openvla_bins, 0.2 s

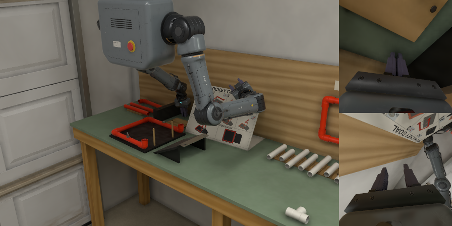R 345 -150 1872, -18 -45 88, -80 59 14, 44. L 100 10 2367, 16 83 54, -87 -14 48, 7. Base. Camera 873, -4 -93 -36

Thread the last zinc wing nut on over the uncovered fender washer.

128 128 128 128 128 128 119 127 129 126 128 134 130 21 128 128 128
